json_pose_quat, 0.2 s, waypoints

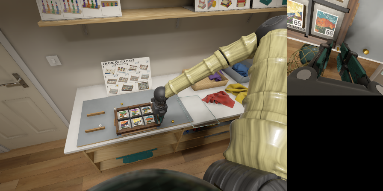R 540 -326 945, 0 0 -100, -18 -98 0, 22. Base. Head -24 44. Camera 124 -35 1651, 66 -29 -70, -41 -91 0
{"arm": {"position": [0.540, -0.326, 0.945], "rotation": [0.002, -0.996, 0.091, 0.003], "gripper": 0.022}, "base": [0.000, 0.000, 0.000], "head": [-0.418, 0.771]}

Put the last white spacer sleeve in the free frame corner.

{"arm": {"position": [0.556, -0.290, 0.955], "rotation": [-0.001, -0.996, 0.089, 0.001], "gripper": 0.039}, "base": [0.000, 0.000, -0.001], "head": [-0.416, 0.771]}
